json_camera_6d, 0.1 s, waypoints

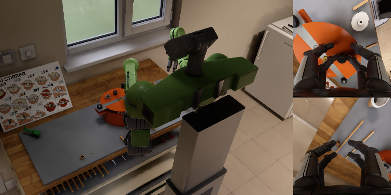R 166 -186 2015, -7 75 65, -28 61 -74, 30, tips 19 -23 147, 18 23 147, -18 23 147, -18 -23 147. L -98 24 1802, -7 75 65, 8 66 -75, 40, tips 18 28 146, 18 -28 147, -18 -15 149, -18 14 148. Base. Camera 1367, 7 -75 -65
{"right": {"position": [0.166, -0.186, 2.015], "rotation": [0.958, 0.235, -0.165, -0.278, 0.614, -0.739], "gripper": 0.030, "thumb": [0.019, -0.023, 0.147], "index": [0.018, 0.023, 0.147], "middle": [-0.018, 0.023, 0.147], "ring": [-0.018, -0.023, 0.147]}, "left": {"position": [-0.098, 0.024, 1.802], "rotation": [0.994, -0.005, 0.105, 0.082, 0.658, -0.748], "gripper": 0.040, "thumb": [0.018, 0.028, 0.146], "index": [0.018, -0.028, 0.147], "middle": [-0.018, -0.015, 0.149], "ring": [-0.018, 0.014, 0.148]}, "base": [0.000, 0.000, 0.000]}

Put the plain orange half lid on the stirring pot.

{"right": {"position": [0.165, -0.186, 2.014], "rotation": [0.960, 0.227, -0.164, -0.272, 0.616, -0.739], "gripper": 0.031, "thumb": [0.019, -0.022, 0.146], "index": [0.018, 0.024, 0.147], "middle": [-0.018, 0.023, 0.146], "ring": [-0.018, -0.024, 0.146]}, "left": {"position": [-0.100, 0.028, 1.807], "rotation": [0.995, -0.002, 0.103, 0.079, 0.661, -0.746], "gripper": 0.040, "thumb": [0.018, 0.028, 0.146], "index": [0.018, -0.028, 0.147], "middle": [-0.018, -0.002, 0.144], "ring": [-0.018, 0.001, 0.143]}, "base": [0.000, 0.000, 0.000]}
